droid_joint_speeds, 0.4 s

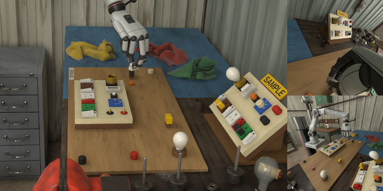R joints -12 25 81 -63 85 70, 707 4 130, 2 1 -100, 33 -94 0, 9, tips 22 52 176, 34 82 177, 9 82 178, -14 61 80, -31 59 72. Torso joints 329. Base. Camera 56 -1556 755, 37 83 -41, 92 -38 6

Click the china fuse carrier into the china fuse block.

[0.14, -0.19, 0.29, -0.11, 0.53, 0.49, 1.00, 0.000, 0.000, 0.000, 0.000, 0.000, 0.000, 0.000, 0.000, 0.000, 0.000, 0.000, 0.000, 0.000, 0.000, 0.000, 0.000, 0.000, 0.000, 0.000]
